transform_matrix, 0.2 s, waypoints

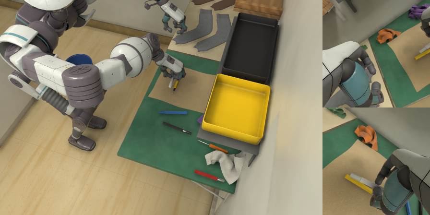R 690 55 867, 0 1 -100, 100 3 0, 0, tips 24 43 133, 27 70 135, 9 56 81. L 621 290 957, 1 0 -100, -100 1 -1, 11, tips 24 -36 133, 26 -80 135, 9 -54 93. Base. Camera 931 -805 1918, -19 53 -83, 95 32 -1
right matrix: -0.030 1.000 -0.002 0.690 1.000 0.030 0.007 0.055 0.007 -0.002 -1.000 0.867; gripper: 0.000; thumb: 0.024 0.043 0.133; index: 0.027 0.070 0.135; middle: 0.009 0.056 0.081
left matrix: -0.010 -1.000 0.006 0.621 -1.000 0.010 -0.004 0.290 0.004 -0.006 -1.000 0.957; gripper: 0.011; thumb: 0.024 -0.036 0.133; index: 0.026 -0.080 0.135; middle: 0.009 -0.054 0.093
base: 0.000 0.000 0.000

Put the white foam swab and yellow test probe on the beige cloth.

right matrix: -0.034 0.999 -0.003 0.698 0.999 0.034 0.007 0.061 0.008 -0.002 -1.000 0.859; thumb: 0.025 0.047 0.132; index: 0.028 0.066 0.133
left matrix: -0.009 -1.000 0.004 0.622 -1.000 0.009 -0.002 0.290 0.002 -0.004 -1.000 0.956; thumb: 0.024 -0.037 0.133; index: 0.026 -0.080 0.136
